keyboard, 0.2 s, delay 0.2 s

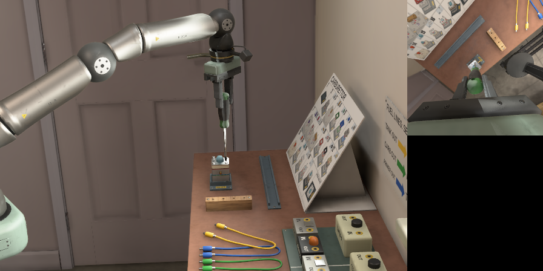R 27 586 1813, 0 100 0, -62 0 -79, 33. Base. Camera 845, -2 35 94, 100 5 0

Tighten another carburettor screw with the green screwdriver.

> f6 e2 x6
